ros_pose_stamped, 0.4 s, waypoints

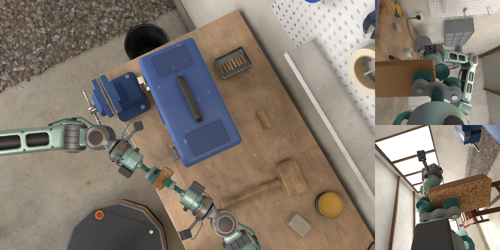R 491 -190 279, 30 95 -1, -1 -1 -100, 0. L 496 -161 295, -29 -96 -1, -31 8 95, 0. Camera 519 -229 1124, 16 4 -99, 30 -95 2
right_pose: {position: {x: 0.4907, y: -0.1905, z: 0.2790}, orientation: {x: -0.703, y: 0.110, z: -0.104, w: 0.695}}
right_gripper: {position: 0.0000}
left_pose: {position: {x: 0.4961, y: -0.1610, z: 0.2951}, orientation: {x: 0.678, y: -0.218, z: 0.014, w: 0.702}}
left_gripper: {position: 0.0000}

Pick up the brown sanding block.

right_pose: {position: {x: 0.4910, y: -0.1885, z: 0.2794}, orientation: {x: -0.700, y: 0.110, z: -0.105, w: 0.698}}
left_pose: {position: {x: 0.4953, y: -0.1646, z: 0.2945}, orientation: {x: 0.670, y: -0.218, z: 0.011, w: 0.710}}
